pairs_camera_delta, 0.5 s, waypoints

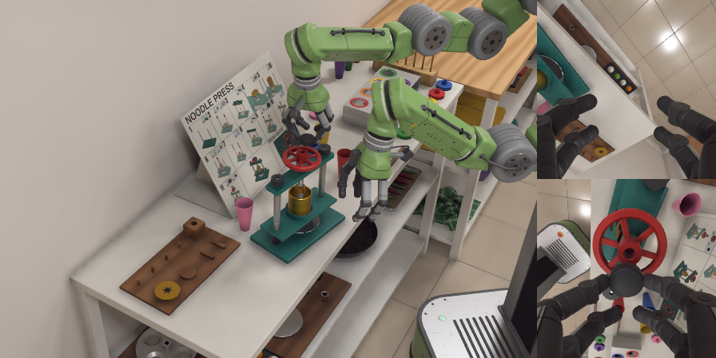R 97 -112 1652, 8 68 73, -93 -22 30, 31, tips 19 -23 147, 18 24 147, -18 14 144, -18 -13 144. L 187 52 1469, -18 80 57, 29 60 -75, 61, tips 18 39 147, 18 -38 147, -18 -38 147, -18 39 147. Base. Camera 1216, 1 -79 -62

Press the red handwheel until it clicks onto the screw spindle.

R: position x=-4 y=+7 z=+1 rotation rx=-0.4 ry=+0.6 rz=+1.7 grip=-15 thumb thumb_x=+0 thumb_y=+4 thumb_z=-2 index index_x=+0 index_y=-7 index_z=-2 middle middle_x=+0 middle_y=+3 middle_z=+1 ring ring_x=+0 ring_y=-4 ring_z=+1 | L: position x=+1 y=-1 z=+0 rotation rx=-0.3 ry=+0.1 rz=-0.2 grip=-1 thumb thumb_x=+0 thumb_y=+0 thumb_z=+0 index index_x=+0 index_y=+1 index_z=+0 middle middle_x=+0 middle_y=+1 middle_z=+0 ring ring_x=+0 ring_y=-1 ring_z=+0 | base forward=+0 left=+0 turn_left=+0.0
